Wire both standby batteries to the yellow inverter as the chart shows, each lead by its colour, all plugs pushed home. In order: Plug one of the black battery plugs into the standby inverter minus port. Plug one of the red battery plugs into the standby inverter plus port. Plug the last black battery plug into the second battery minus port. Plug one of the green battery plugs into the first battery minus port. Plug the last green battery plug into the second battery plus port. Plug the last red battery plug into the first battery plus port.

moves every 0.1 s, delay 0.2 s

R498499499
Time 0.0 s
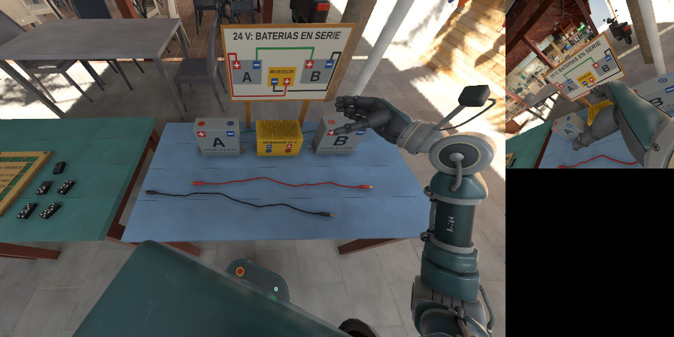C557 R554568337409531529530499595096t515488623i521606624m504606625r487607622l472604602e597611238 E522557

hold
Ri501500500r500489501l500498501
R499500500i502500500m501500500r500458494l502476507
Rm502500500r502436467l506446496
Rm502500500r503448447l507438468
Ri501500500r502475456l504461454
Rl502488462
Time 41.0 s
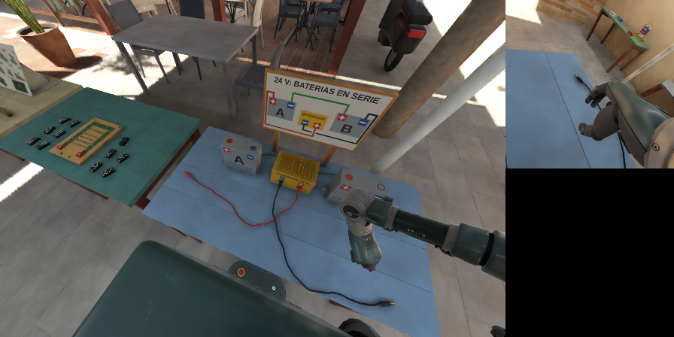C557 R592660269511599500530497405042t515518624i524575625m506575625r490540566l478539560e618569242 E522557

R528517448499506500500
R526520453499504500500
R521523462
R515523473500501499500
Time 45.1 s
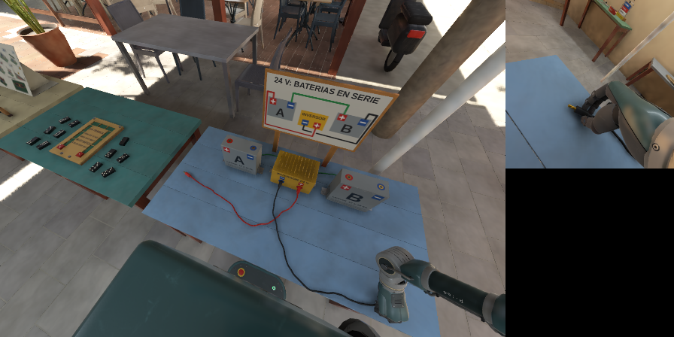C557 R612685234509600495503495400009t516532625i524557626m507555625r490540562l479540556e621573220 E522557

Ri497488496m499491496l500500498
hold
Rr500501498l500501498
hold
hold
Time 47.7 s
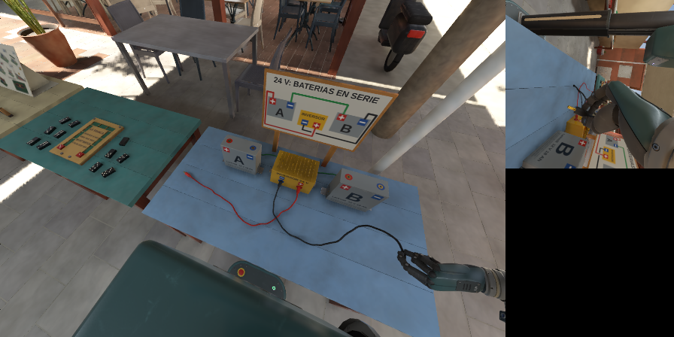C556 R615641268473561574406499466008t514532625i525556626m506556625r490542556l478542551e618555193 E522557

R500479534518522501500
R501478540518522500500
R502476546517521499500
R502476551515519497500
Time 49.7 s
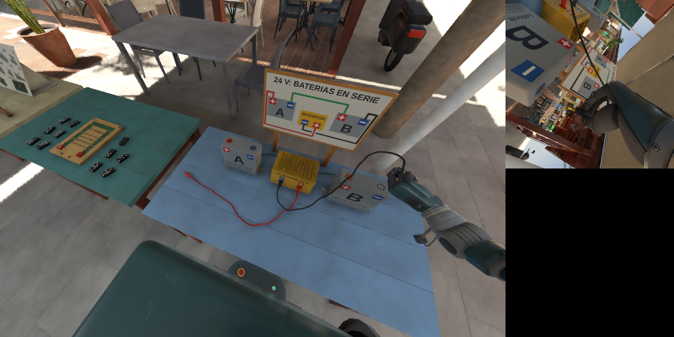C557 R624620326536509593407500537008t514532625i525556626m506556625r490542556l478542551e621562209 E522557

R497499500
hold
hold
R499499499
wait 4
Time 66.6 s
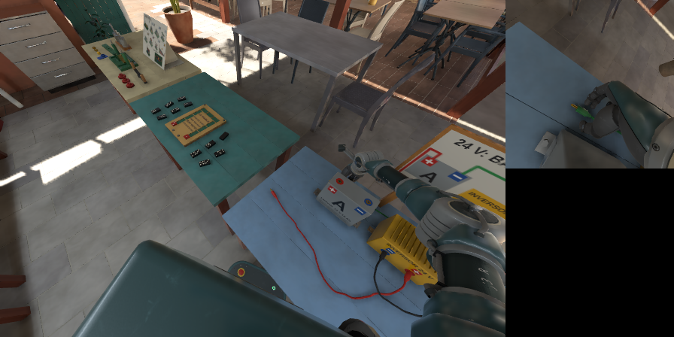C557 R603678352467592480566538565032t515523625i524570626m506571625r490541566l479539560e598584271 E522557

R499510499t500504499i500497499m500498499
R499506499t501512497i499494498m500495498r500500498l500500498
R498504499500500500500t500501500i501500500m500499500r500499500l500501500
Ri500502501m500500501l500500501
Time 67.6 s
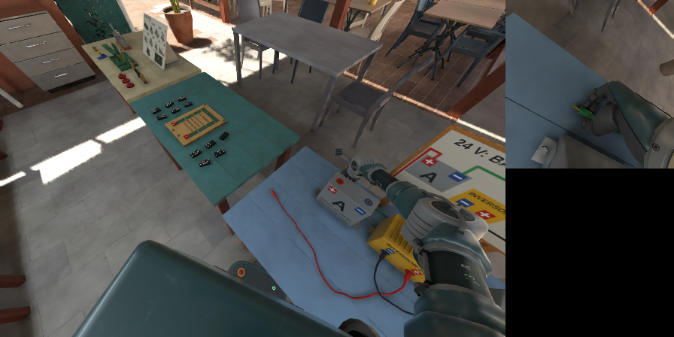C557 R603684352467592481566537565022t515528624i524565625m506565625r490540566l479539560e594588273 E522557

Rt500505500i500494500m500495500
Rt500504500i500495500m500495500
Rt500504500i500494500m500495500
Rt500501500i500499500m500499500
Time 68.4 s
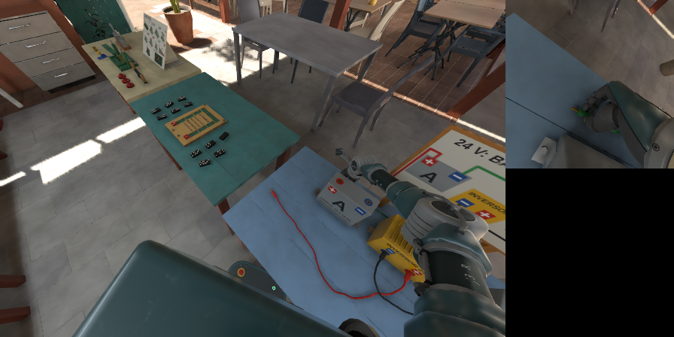C557 R603684352467592481566537565008t515534625i524557626m507558626r490540566l479539560e594588273 E522557

Rr500500497
Rt501507498m499496499r500501498l501501498
Rr500501498l500501498
hold
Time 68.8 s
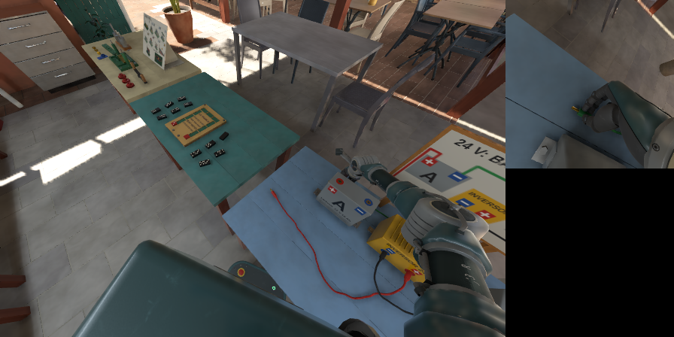C557 R603683352467592481566537565004t515536624i523555625m507557625r490540562l479539557e594588273 E522557

hold
R493500504i500499500
R487500511
R480500520
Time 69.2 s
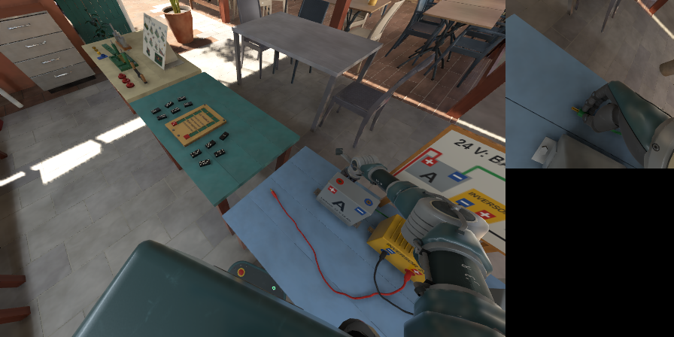C557 R603683352467592481566537565002t515537624i523554625m506556625r490541561l479540555e594588273 E522557

R476501525
R476501524t501505499i500498499
R479500520
R483500514e443506526
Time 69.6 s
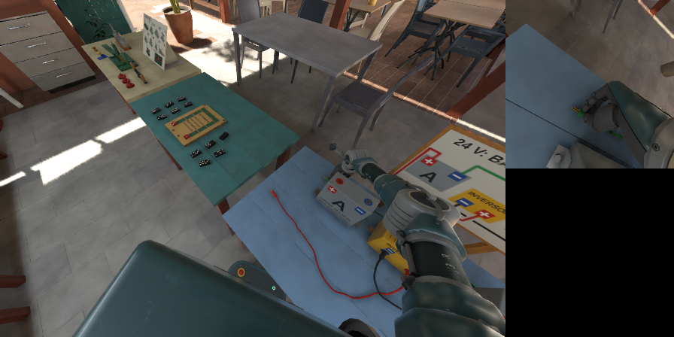C557 R597683360467592481566537565000t515539623i523553625m506555625r490541561l479540555e585589280 E522557

R488501506e453504519
R492502497e476503509
Re494503502
hold
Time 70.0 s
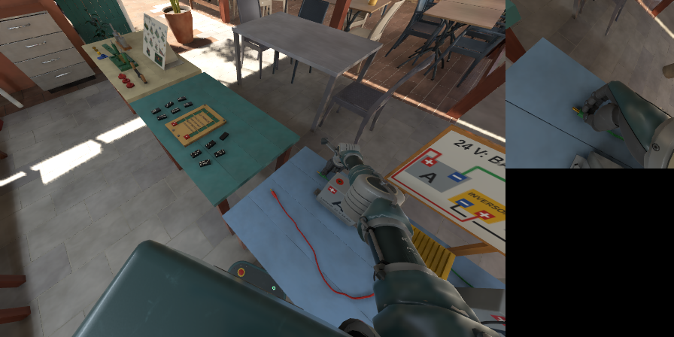C557 R591684366467592481566537565000t515540624i523552624m506554624r490541561l479540555e566591290 E522557

hold
R498501498e510501496
R498500497t500500499i500504501m500503500r500500501l500500501e520500494
R498498497t500489501i501514502m501512501r500500502l500499502e521498492
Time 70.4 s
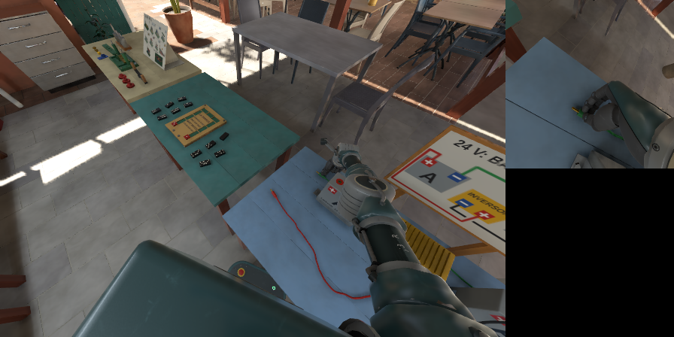C557 R591684366467592481566537565000t516540624i523552624m506554624r490541561l479540555e564592290 E522557

R498495497t500480501i501521502m501519501r500501504l500499504e520497492
R498490499501500498500t499479501i500519501m500518501l501499503e525493491
R499486498503500496500r500500502l501499502e532489488
R499489495506501493500t500495500r500499501l500500501e534487485
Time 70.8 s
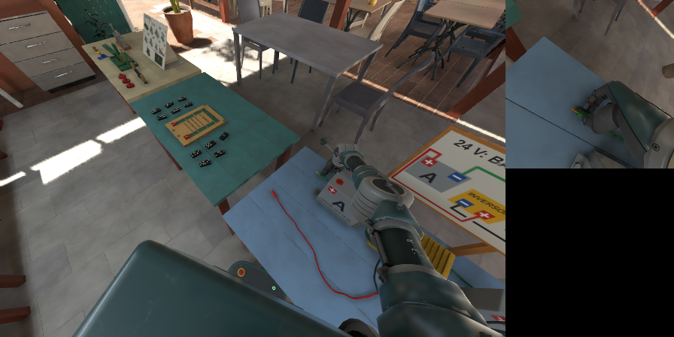C557 R591683366467592481566537565018t515531624i524564626m507565625r490541563l478539557e572591287 E522557

R499492494510502490500m500501500l500500501e530487486
R497496494511501489500r500499501
R496496495511501489500
R496496496510501489500
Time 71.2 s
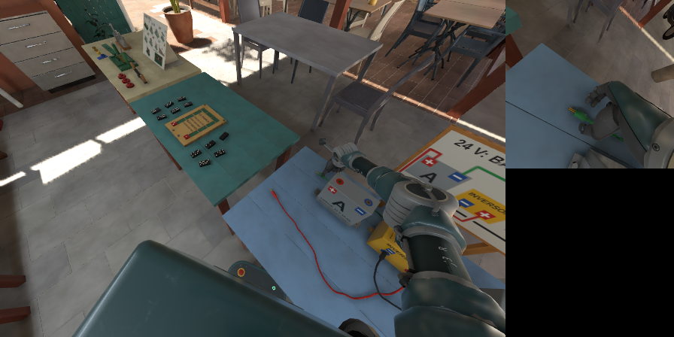C557 R592679365477597489570525567042t515518625i524575626m506576626r490541565l479539559e587585281 E522557

R498496497510502490500
R498498495508502492500
R497500494507501493500
hold
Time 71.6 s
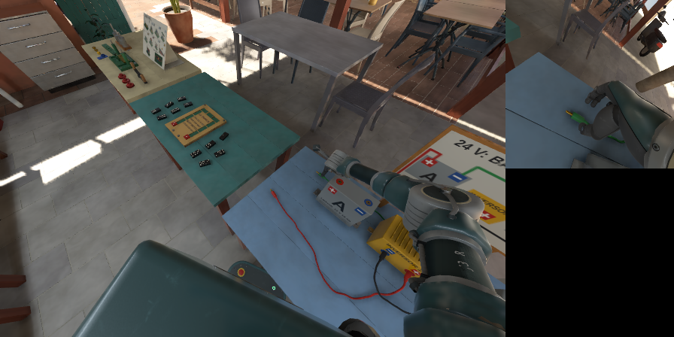C557 R592678365492600503573504568042t515518625i524575626m506576626r490540566l479539560e592582278 E522557

R500501495505501498500
hold
hold
hold
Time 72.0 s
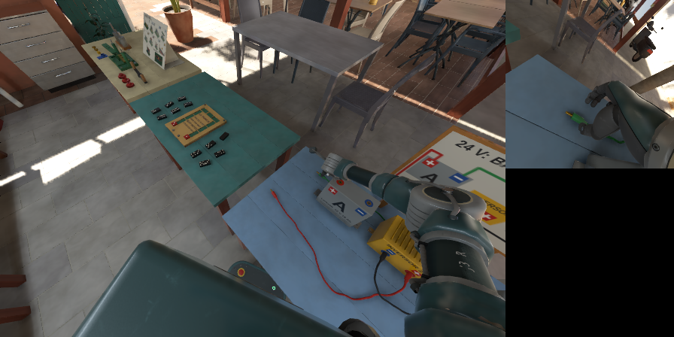C557 R591677364498600506574498567042t515518625i524575626m506576626r490540566l479539560e592582277 E522557

R499502496503500499500
R498502496500500498500
R497503497497501497500
R496503499495502496500
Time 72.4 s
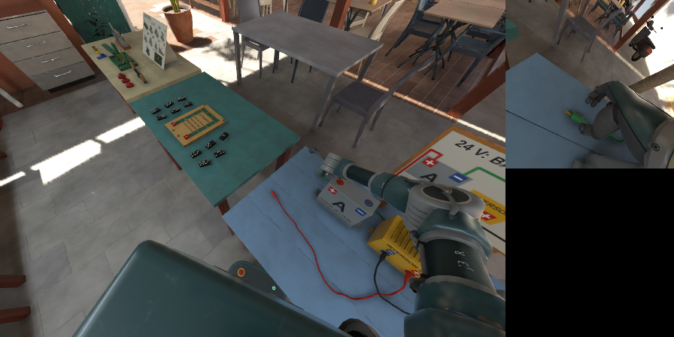C557 R591677363498600503574499567042t515518625i524575626m506576626r490540566l479539560e592582277 E522557

R495502501494502496500
R495502501494501497500
R497502500495500498500
R498501499496500499500
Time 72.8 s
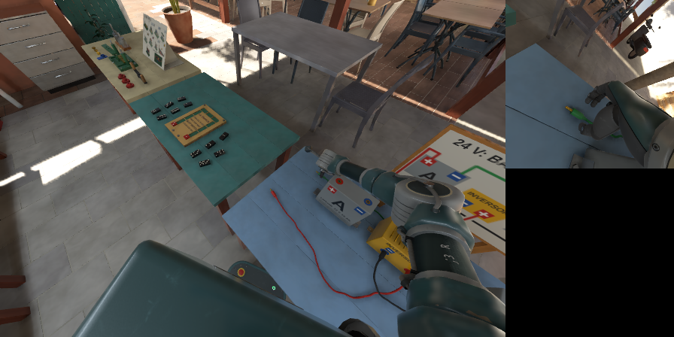C557 R590679364503600494575502566042t515518625i524575626m506576626r490540566l479539560e587583282 E522557

hold
hold
hold
hold
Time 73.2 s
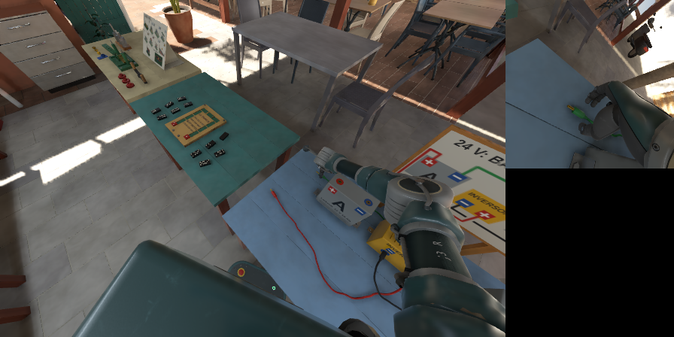C557 R590679363504599490575504566042t515518625i524575626m506576626r490540566l479539560e584583284 E522557

hold
R498502500t500506500i500493500m500495500
R497505501
R497508502i500493500m500495500
R498508502t500505500i500493500m500495500
R497507501t500505500i500493500m500495500
R498506500500500499500t500505500i500493500m500495500
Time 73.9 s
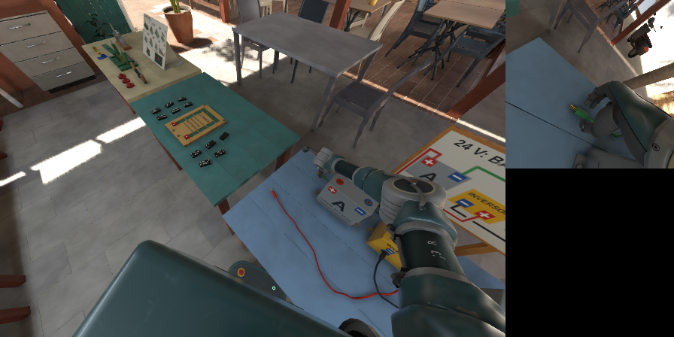C557 R589682364504599489575504566031t515523625i524569626m506571625r490540566l479539560e582585284 E522557

R498505499t500505500i500493500m500494500
R499503499t500505500i500493500m500494500
Rt500505500i500492500m500494500
Rt500501500i500497499m500494500
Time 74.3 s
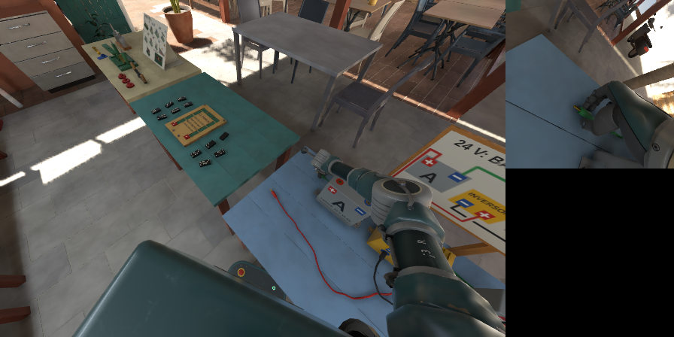C557 R589685364505599489575504566018t515529625i524560626m506565626r490540566l479539560e579588285 E522557

Rm500494500
Rm500494499
Rt500507498i499495499m500499499
Rt501513497i499493499m500499499r500500499l500500498
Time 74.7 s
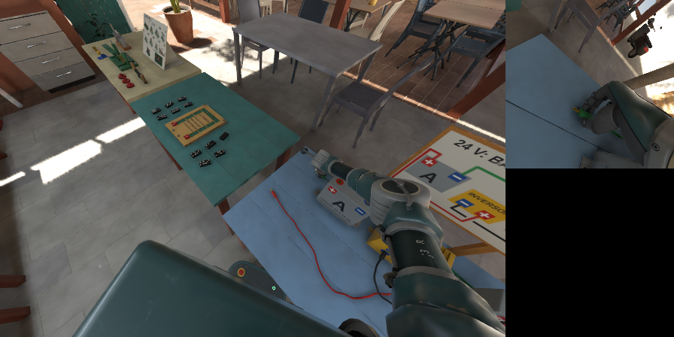C557 R589685365505599490575503566012t515529625i524557626m506558626r490540566l479539560e579588285 E522557

Rt501517495i498491497m500497497r500500497l501500497
Rt501517495m500494497
Ri498491496r500500497l501501497
Rt502515496i498491497r500500497
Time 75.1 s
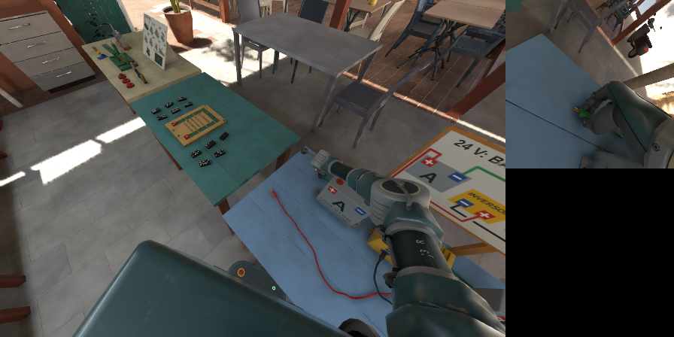C557 R589685365505599489575503566010t515531625i524556626m506557625r490540564l479539558e579588285 E522557

R498499500l500500498
R494499504r500500497l500500498
R488499508
R483499512r500501497l500501498
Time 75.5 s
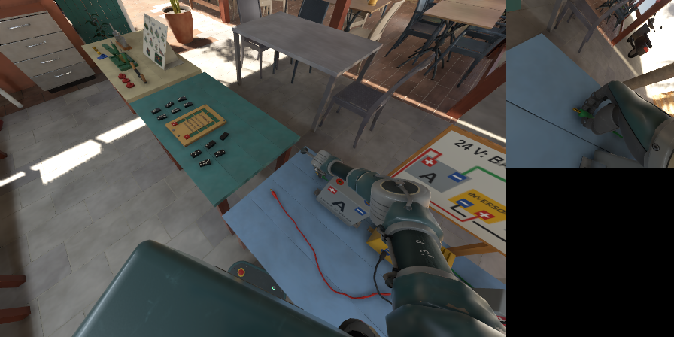C557 R589685365505599489575503566010t514531625i524555626m507557625r491540561l479540555e579588285 E522557

R481500514
R484500513
R488499509t503515496r499501498l500501498
R493499504
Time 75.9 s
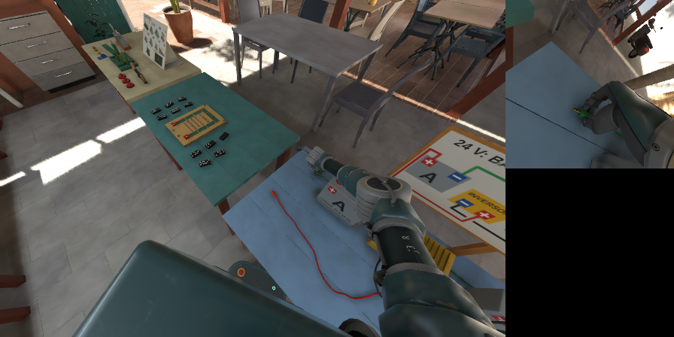C557 R583685370504599489575504566010t514531625i524555626m507557625r491541558l479540553e570590288 E522557

hold
Rr500502499
hold
Rt502512497i499493498m499496499r500501500
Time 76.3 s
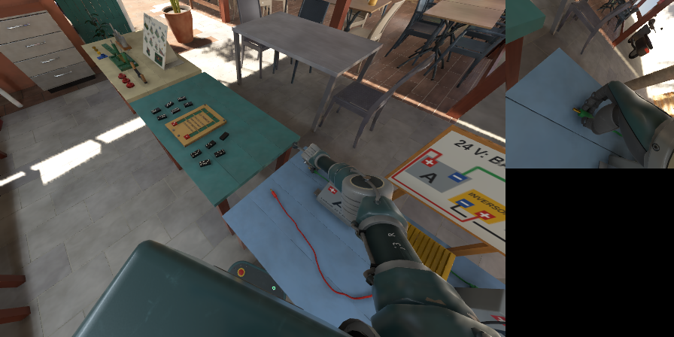C557 R581685372505599489575504566010t514531625i524555626m507557625r490542556l478541551e565591290 E522557

Rt501504499i500498499m500499499r500499500
R499498498t500499500i500501500m500501500
R499497498t500499500m500501500
R499495499t500498500i499502500m500502500
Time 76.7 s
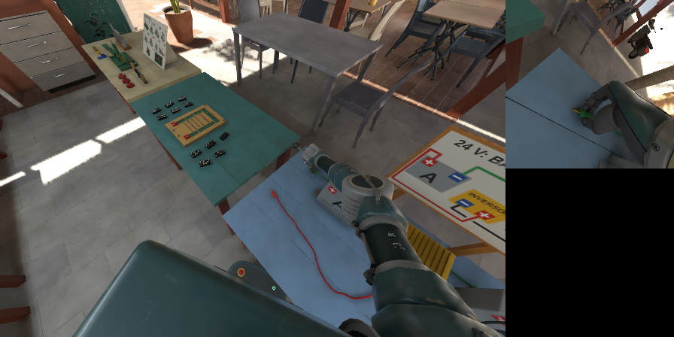C557 R581685372505599489575504566011t514531625i525556626m507557625r490542556l478541551e565591290 E522557

R499492499501500500500t500498500i499502500m500503500
R500489498502500500500t500495500i499507500m500506500r500499502l500499501
R502490496506500502500t500491499i500513499m500510500r500499504l500499503
R502493494509500503500t501488499i500517499m500514500r500499507l500499503
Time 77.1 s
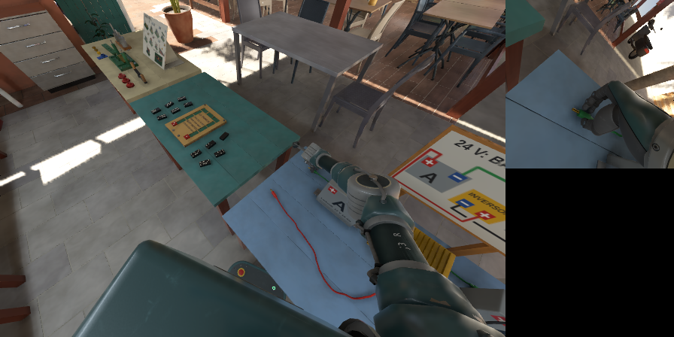C557 R581683372505599490575503566016t514528625i524558626m507560625r490542556l478541551e567590290 E522557

R503495493510500503500t501492499i500512499r500499506l501499506
R501496494510500503500t501497500
R501497495508500503500r500500502l500500503
R500498496506500502500r500500502l500500502
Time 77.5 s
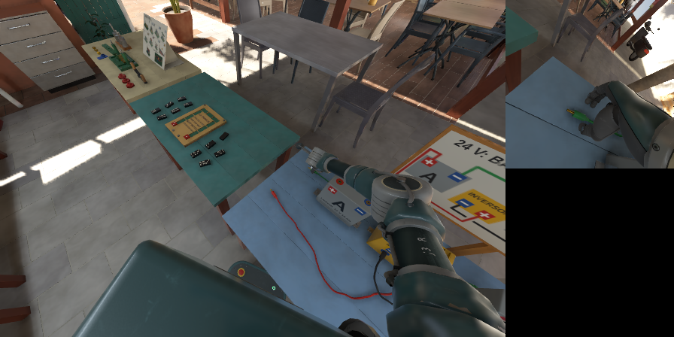C557 R582680371501600503575497566042t515517624i524575625m507574625r490540563l479540556e578586286 E522557

R500498498504500501500r500500502
hold
Rl500500501
Rr500500501
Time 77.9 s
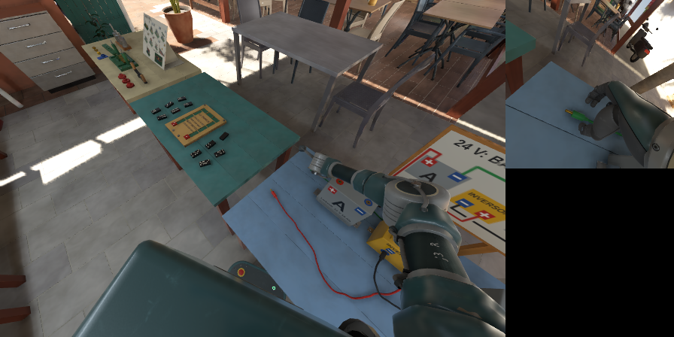C557 R582680370498599511575494565042t515518624i524575625m507575625r490540565l479539559e584585283 E522557

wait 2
R498502499499498500500t500505500i500496500m499495500
R498505498499496500500
R498508498500495500500t500505500i500496500m500495500
R499509498500495499500t500504500i500496500m500495500
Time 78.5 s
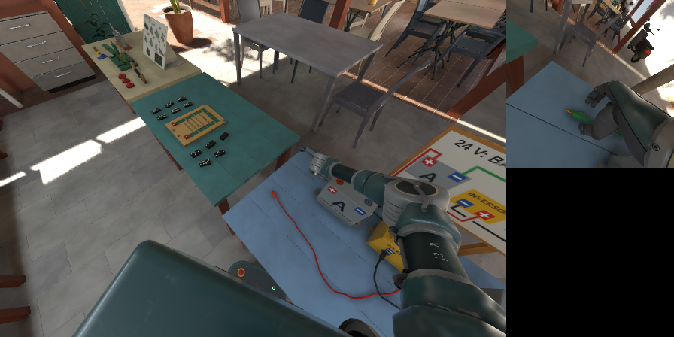C557 R582680370498599510574495567038t515520624i524573625m506573625r490540566l478539559e584585283 E522557

R499509499t500504500i500496500m500495500
R498507499500498500500t500504500i500496500m500495500
R499504499t499504500i500496500m500495500
R499502499t499504500i500496500m500495500
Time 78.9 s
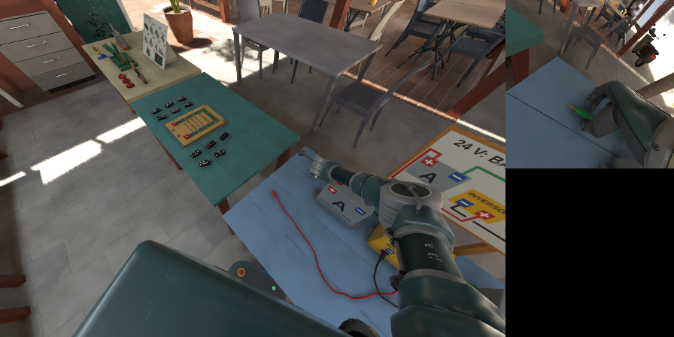C557 R582684370498600510570495571027t516525624i523568625m506566625r490540566l478539559e583587283 E522557

Rt500505500i500496500m500495500
R498500499t500505500i500496500m500495500
Rt500505500i500495500m500495500
Rt500505500i500495500m500495500
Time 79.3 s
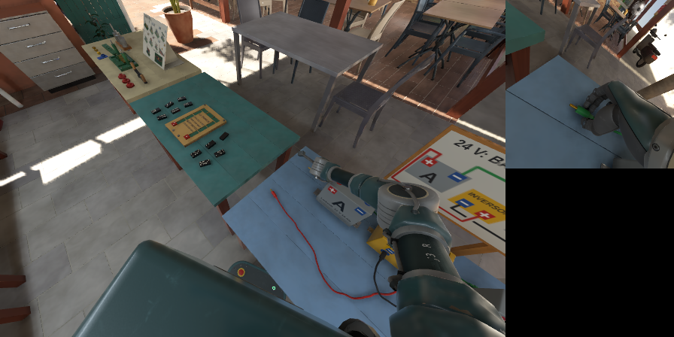C557 R582685370497599510570495572017t515530624i523564625m506560625r490540566l478539559e582588283 E522557

Rt500500499i500495500m500500499
Rt500504499i500499500m500498499
Rt501512496i499496498m500494497r500500498l501500499
Rt502519494i499494497m500491497r500500497l501500497
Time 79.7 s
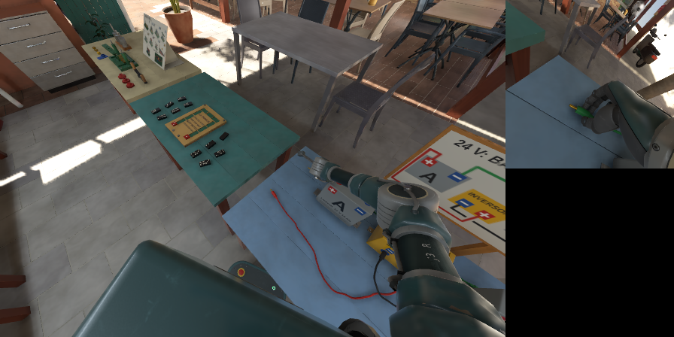C557 R582685370498599510570495572012t515532625i524559626m506558625r490540566l478539559e582588283 E522557

Rt501515495m500493497
Rm499493497r500500497
R499497500t501515495m499492496r500500497l500500498
R498487501500500501500t502516495i498493498l500500498
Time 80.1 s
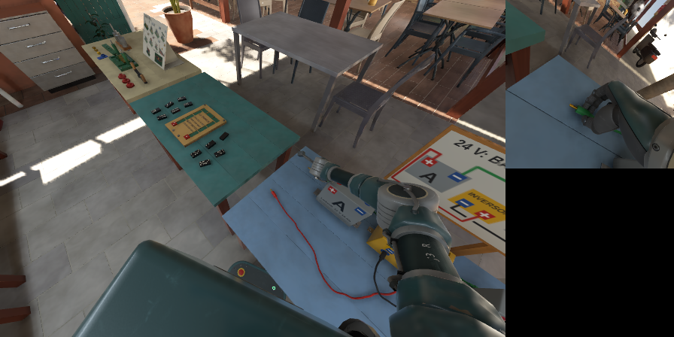C557 R582685370498600510570495572009t515534624i524559625m507557625r490540563l479539557e582588283 E522557

R496474503501501502500r500500497l500501498
R494457504504503506500r500500497l501501498
R492445505507505510500
R493438505510508515500t501518494i499492497m499491496r500501498l500501498
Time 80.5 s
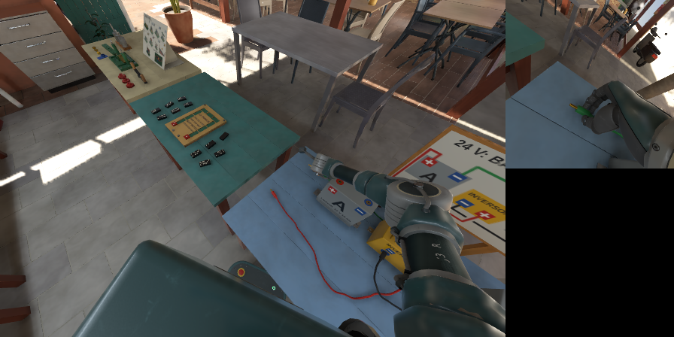C557 R581678371495599511571496571009t515534624i523560625m506557625r491540560l479540554e585585282 E522557

R492437504512510519500t502520493i499490497l500500498
R493437503513510522500t502522492i499489496m499489495r499501498l500500498
R492439503514510523500t502523491i498489496l500501499e525482478
R492439503515511523500r499501499
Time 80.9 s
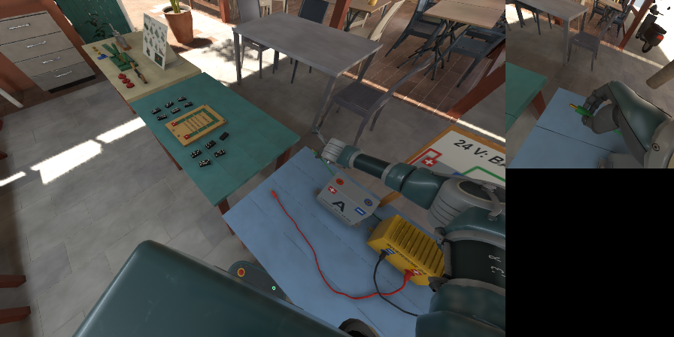C557 R577652374475593528579503561008t515535624i524559625m506557625r491541558l479541552e598573276 E522557

R492440502515511523500
R492439502514511522500
R492439502514511522500r500502499
R492438502513510521500
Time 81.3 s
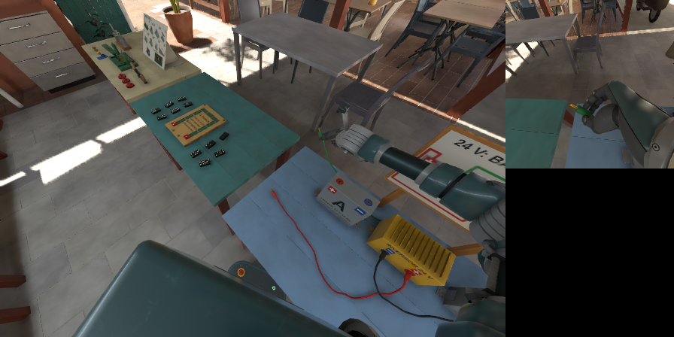C557 R573625376453572552584519550008t515535624i523559625m506557625r490542557l478542551e608567266 E522557

R492439501512509519500e508490489
R492437501511508517500
R493437501510507515500
R493437501509507513500
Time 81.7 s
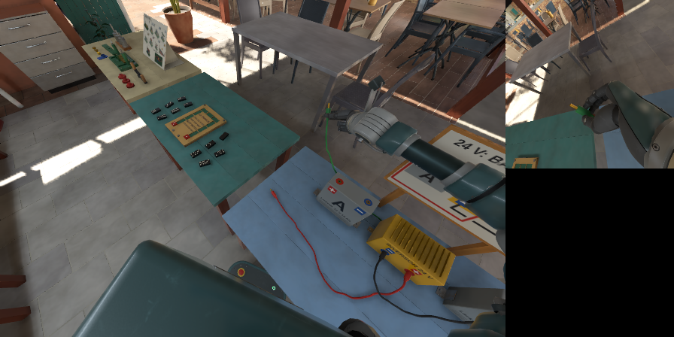C557 R570598378445545570583535543008t515535624i523559625m506557625r490543556l478542551e612564260 E522557

R494437501508506511500
R494436501506505509500
R495436501505503508500e499477505
R495435500504502506500e499473506
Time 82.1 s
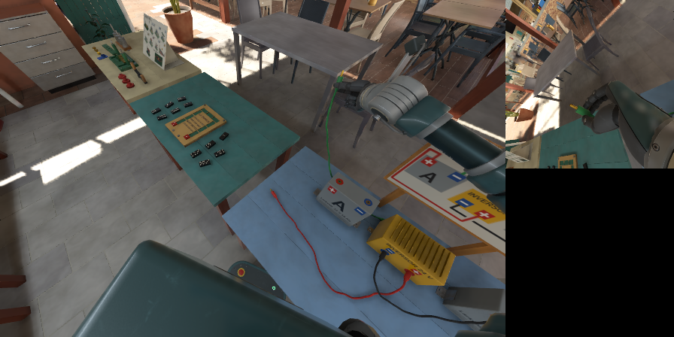C557 R568571378446526580580545540008t515535624i523559625m506557625r490543556l478542551e613560259 E522557

R496435499503502503500e496472507
R496435498502500501500e495472507
R495435495503497500500e496473503
R490438488507493500500
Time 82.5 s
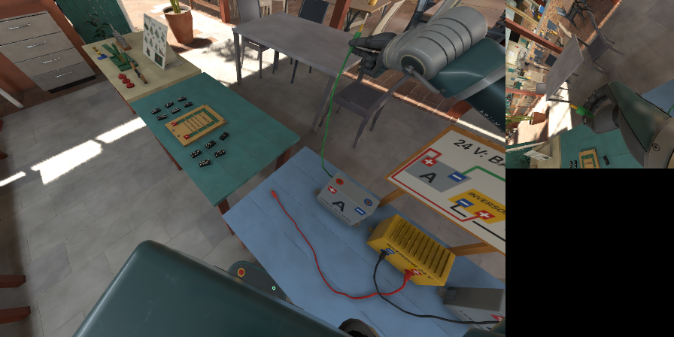C557 R567543379447518583578549540008t515535624i523559625m506557625r490543556l478542551e612548261 E522557

R484443480511489500500
R479448472514485499500
R475453466517482498500
R471460462519480498500
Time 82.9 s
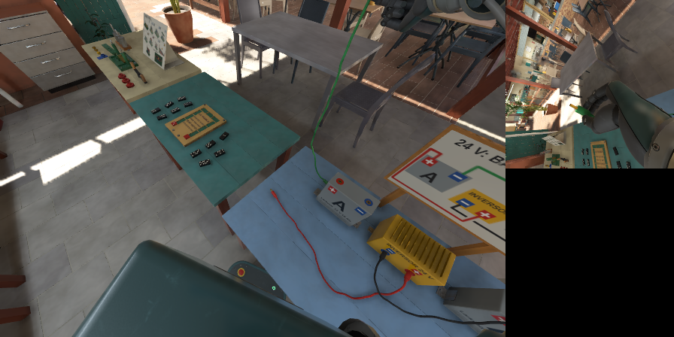C557 R562517372437508577572543554008t515535624i523559625m506557625r490543556l478542551e612540260 E522557

R469466459519480499500
R467471456519480499500e510509479
R466476453518480499500e508506480
R465481451516483499500
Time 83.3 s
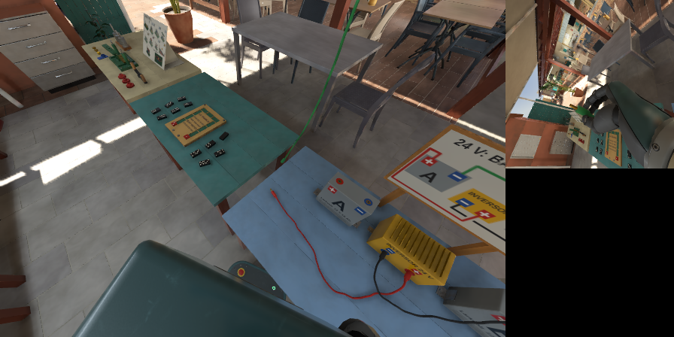C557 R550500355418492557554523581008t515535624i523559625m506557625r490543556l478542551e616541253 E522557

R466486452514486499500
R470491458509490499500
R476495465505494499500
R482498474503497500500
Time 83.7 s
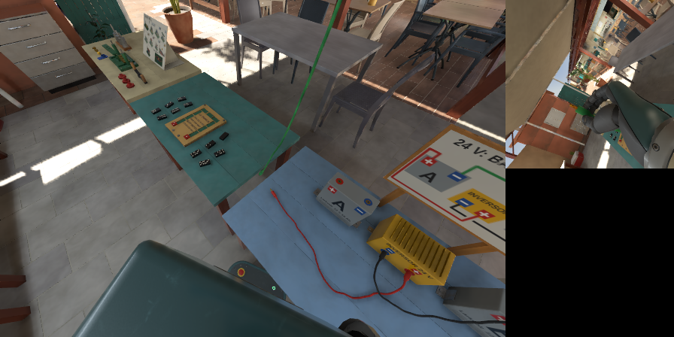C557 R536492335407483534534503594008t515535624i523559625m506557625r490543556l478542551e619544246 E522557

R487499483
R493500492500499500500
hold
hold
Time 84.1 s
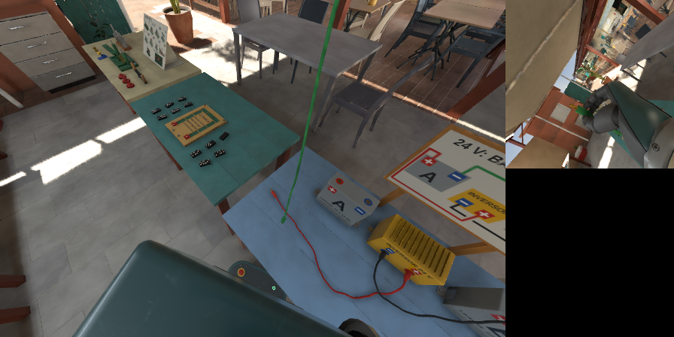C557 R530491325406482530530500595008t515535624i523559625m506557625r490543556l478542551e620545243 E522557

hold
hold
hold
R497500499
